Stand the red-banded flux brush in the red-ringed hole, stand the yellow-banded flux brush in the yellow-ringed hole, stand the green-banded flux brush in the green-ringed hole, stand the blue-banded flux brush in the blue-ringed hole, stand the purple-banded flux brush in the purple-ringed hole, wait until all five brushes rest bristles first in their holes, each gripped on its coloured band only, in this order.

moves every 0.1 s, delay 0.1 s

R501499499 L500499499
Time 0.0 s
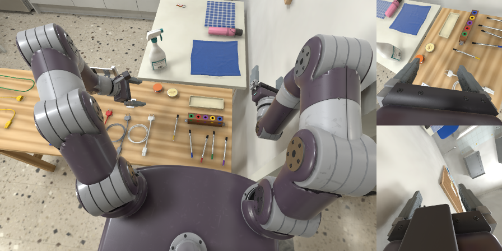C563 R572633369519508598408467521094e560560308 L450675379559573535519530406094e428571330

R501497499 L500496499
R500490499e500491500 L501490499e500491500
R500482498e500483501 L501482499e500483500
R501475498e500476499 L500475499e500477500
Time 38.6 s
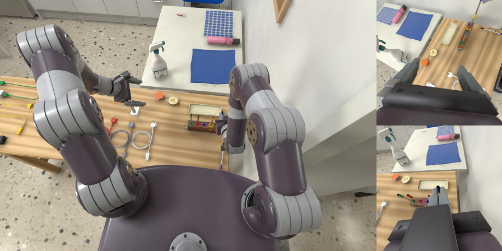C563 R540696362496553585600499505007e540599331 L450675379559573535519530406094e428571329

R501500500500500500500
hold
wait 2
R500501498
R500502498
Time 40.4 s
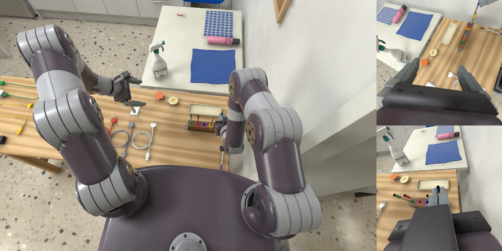C563 R540700363496553585600500505007e540603332 L450675379559573535519530406094e428571329

R501519499
R501518499
R501513499
R501507499500500500514
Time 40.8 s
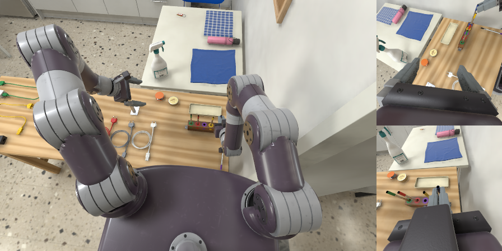C563 R540708363496553585600500505007e540611331 L450675379559573535519530406094e428571329

R501503498500500500510
hold
hold
hold
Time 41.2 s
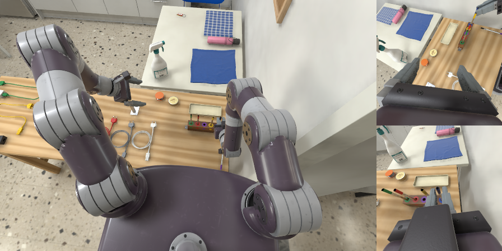C563 R540710363496553585600499505017e540613331 L450675379559573535519530406094e428571329

hold
R501498497
R501498494
R501496487500500499500
R502495481500498497500
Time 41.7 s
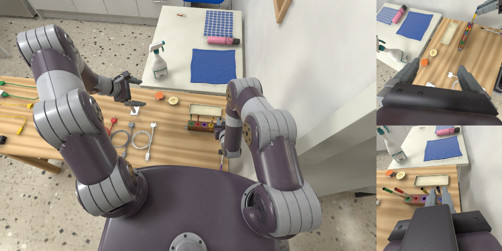C563 R540710361496553585600499505017e540613331 L450675379559573535519530406094e428571329

R503497474499494489500
R504499468498489480500
R505501465496482468500
R507502466495476460533
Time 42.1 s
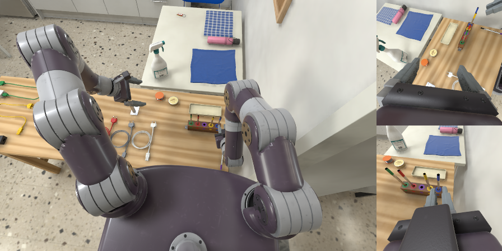C563 R541708350498556583596479517017e539613330 L450675379559573535519530406094e428571329

R507504467494472455500
R506506467494469454500
R505508468493468454500
R504509469492467455500e484511495
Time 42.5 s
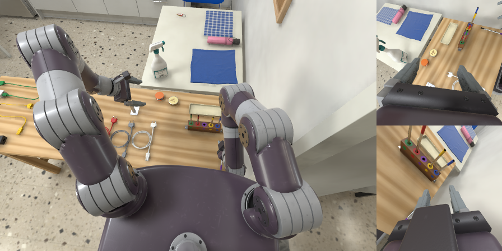C563 R543711336502564577551433554050e535615328 L450675379559573535519530406094e428571329

R503511470491466457500e482513496 Le500501501
R502513471490465458500
R502515473490464459500
R501516474490463460500
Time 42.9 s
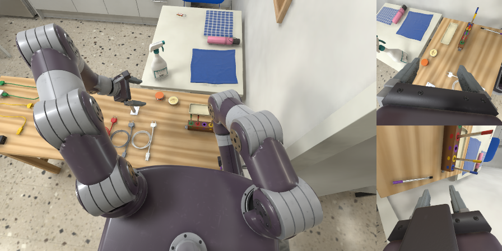C563 R544715325507571570473434570050e527620326 L450674379559573535519530406094e428571329

R499519476489461461500
R498521478488461463500
R498521484489465468500
R498518489491470474500
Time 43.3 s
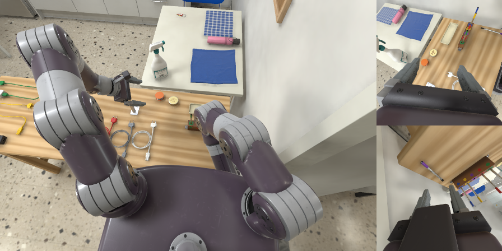C563 R544723315510577563413476544050e517627320 L450675379559573535519530406094e428571329

R499513494493479483500
R500508497495487491500
R500503499498494496500
hold
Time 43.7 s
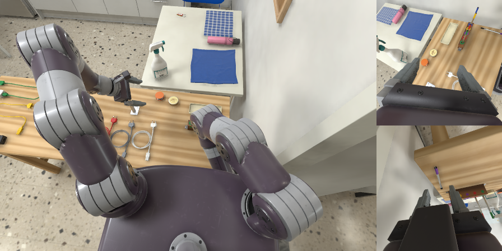C563 R543729314511580558402500519050e515630318 L450675379559573535519530406094e428571329

hold
hold
R500509498500501501480
R499518497500501501474
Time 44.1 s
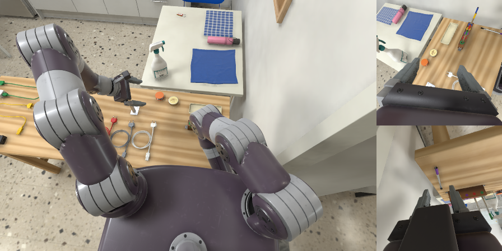C563 R543729314511580559402500519050e514630318 L450675379559573535519530406094e428571329

R499524498500501500500
R500524498
R500519499
R501513498
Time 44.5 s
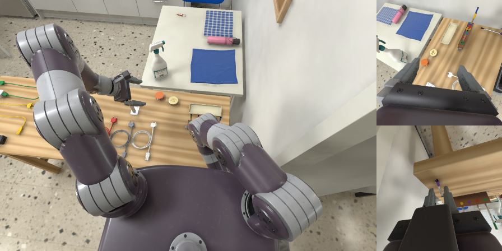C563 R543739313512580558402500520024e513637315 L450675379559573535519530406094e428571329

R501508498
R500504499
hold
hold
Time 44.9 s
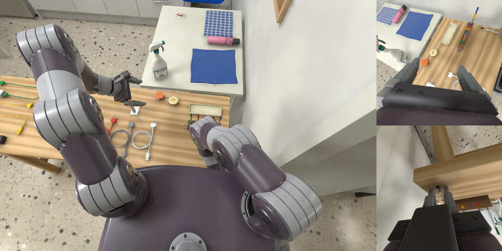C563 R543742313512580558402500520024e514640314 L450675379559573535519530406094e428571329

R501500499500501501476
hold
R501499499500500500500
hold
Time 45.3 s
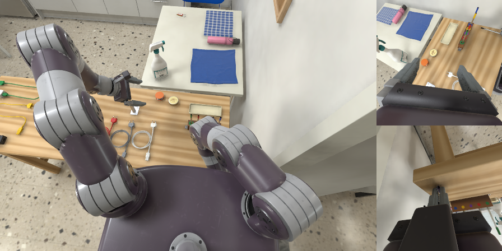C563 R543742313512580558402500521007e514640314 L450675379559573535519530406094e428571329

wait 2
R501497499
R501492500500501501500
R500483501502507505500
R499475503504513510500
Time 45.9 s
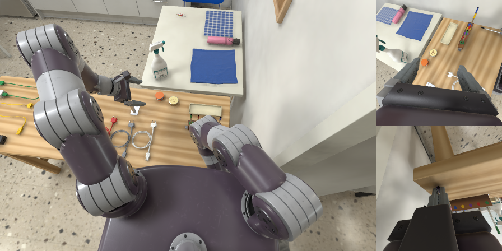C563 R543741313512581558402499521007e514639314 L450675379559573535519530406094e428571329

R498467507506523518500
R496461512509531526500
R494460517511537532500
R492462520511540535500e496468509
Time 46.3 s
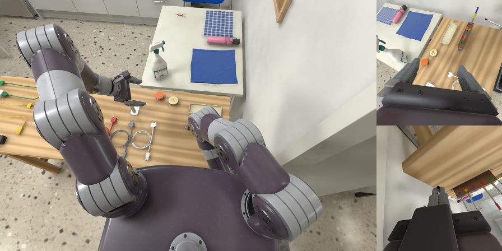C563 R542728316511579561416474548007e513629317 L450675379559573535519530406094e428571329

R490465523511540536500
R488468525511540537500
R486470528511539539500
R485472530511538540500
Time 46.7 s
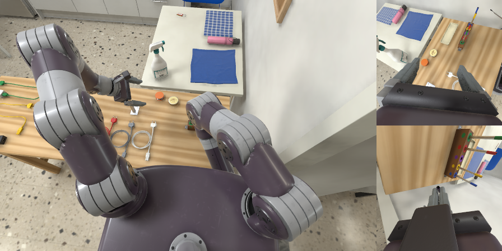C563 R537713325509573567477436573007e511615320 L450675379559573535519530406094e428571329

R485474531510537541500
R484476533509536542500
R483478535509535542500
R483480537508534542500
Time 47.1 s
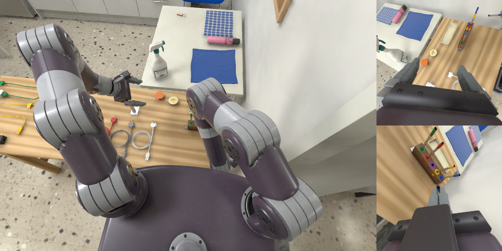C563 R531703339507567574554435554007e512601321 L450675379559573535519530406094e428571329

R484484539508531541500
R487488539507528539500
R491493535505522532500
R495496529503515523500
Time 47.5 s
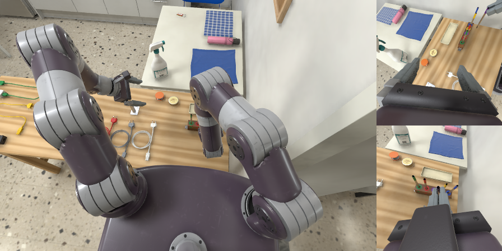C563 R524696356504561579597478512007e515593322 L450675379559573535519530406094e428571329

R499499519502508513500
R501500510501503505500
R501500503
hold
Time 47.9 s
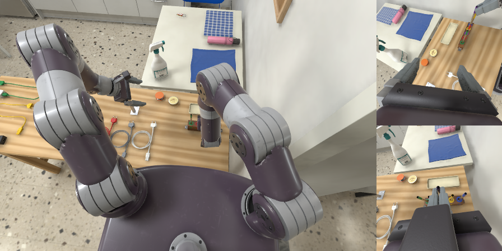C563 R523696365503559580600500497007e518593324 L450675379559573535519530406094e428571329

hold
R500500499
R500501500500501500500
R500502500
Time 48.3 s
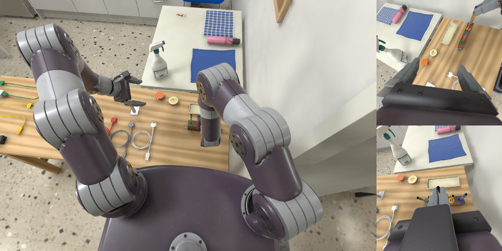C563 R522696365503559580600500497007e518593324 L450675379559573535519530406094e428571329

R501504499
R501505498
R501504498
R501503499
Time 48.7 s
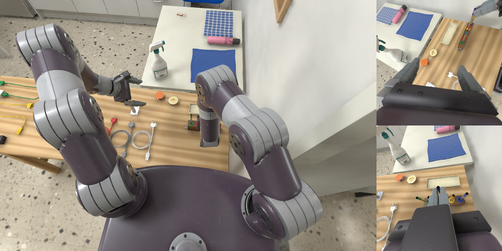C563 R522698365504559580600499496007e518595324 L450675379559573535519530406094e428571329

R501504499
R501503499
hold
hold
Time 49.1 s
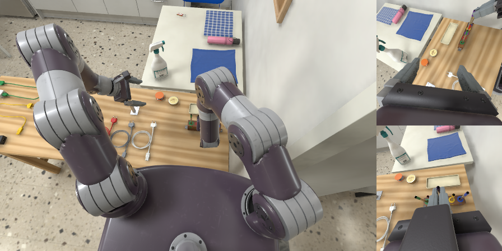C563 R522700365504559580600499496007e517596324 L450675379559573535519530406094e428571329

R501507498
R501515499
R501519499
R501518499
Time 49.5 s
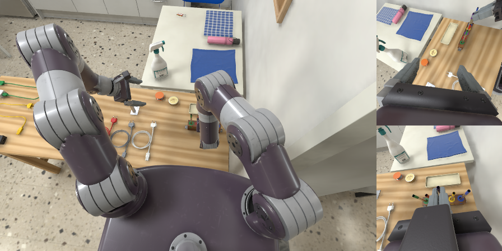C563 R522704366504559580600499496007e517600325 L450675379559573535519530406094e428571329

R501513498
R500507498500500501515
R500503499500500501510
hold
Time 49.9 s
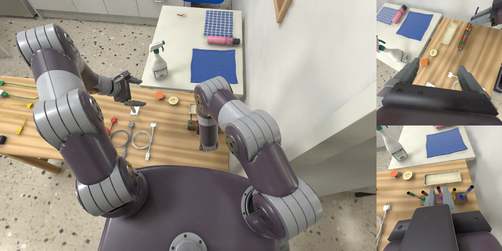C563 R522709365504559580600500496021e517606325 L450675379559573535519530406094e428571329

hold
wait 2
R501495492
R501491485
R500485478
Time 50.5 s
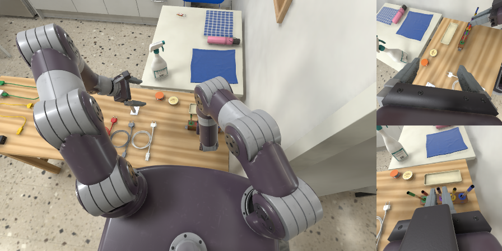C563 R522709364503560580600500496017e517606324 L450675379559573535519530406094e428571329

R500480474500500500540
R500476475501500500540
R500475477501500500540
R500477483500500500537
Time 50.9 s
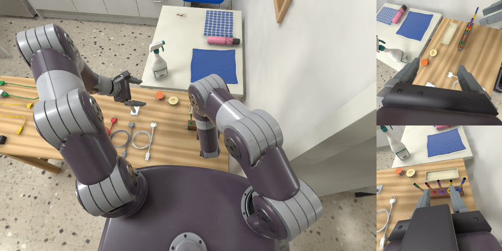C563 R522701355503560580600500496057e513599321 L450675379559573535519530406094e428571329

R500482488e493485496 Le500502500
R501490494
hold
hold
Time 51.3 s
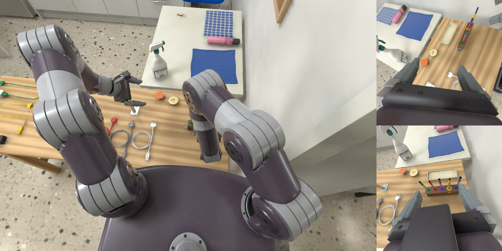C563 R522694350503560580600500496094e510593319 L450675379559573535519530406094e428571329

R501499499
hold
hold
hold
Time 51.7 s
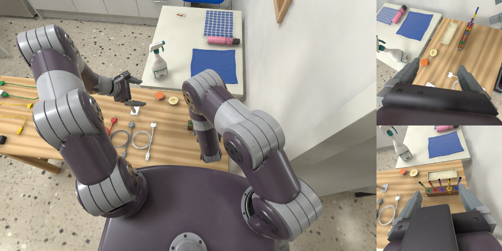C563 R522694350503560580600500496094e510593319 L450675379559573535519530406094e428571329

hold
hold
hold
hold
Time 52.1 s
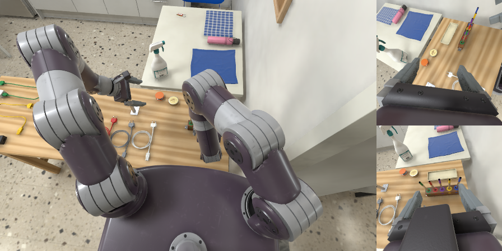C563 R522694350503560580600500496094e510593319 L450675379559573535519530406094e428571329

hold
hold
hold
hold
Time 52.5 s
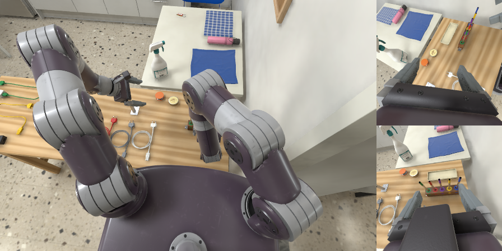C563 R522694350503560580600500496094e510593319 L450675379559573535519530406094e428571329

hold
hold
hold
hold
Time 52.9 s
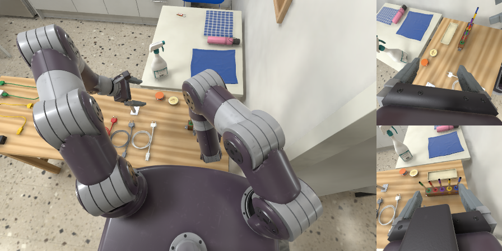C563 R522694350503560580600500496094e510593319 L450675379559573535519530406094e428571329

done
